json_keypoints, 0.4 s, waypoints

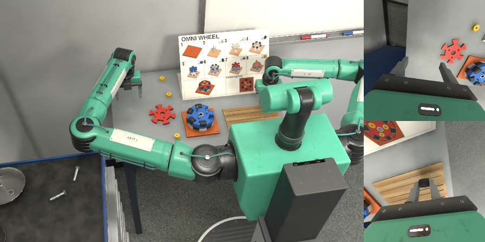R 528 -134 62, -1 0 -100, -13 -99 0, 27. L 568 468 157, 0 0 -100, 0 -100 0, 85. Base. Camera -615 450 1362, 64 -11 -76, -17 -99 1
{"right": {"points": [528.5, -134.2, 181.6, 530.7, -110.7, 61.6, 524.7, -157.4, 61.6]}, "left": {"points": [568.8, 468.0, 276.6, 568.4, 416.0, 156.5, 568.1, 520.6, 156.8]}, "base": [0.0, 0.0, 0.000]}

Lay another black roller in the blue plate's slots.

{"right": {"points": [526.0, 2.7, 211.7, 535.7, 15.9, 91.6, 516.7, -11.2, 91.7]}, "left": {"points": [569.4, 469.0, 275.9, 569.0, 416.8, 155.9, 568.6, 521.5, 156.0]}, "base": [-0.2, -0.2, 0.000]}
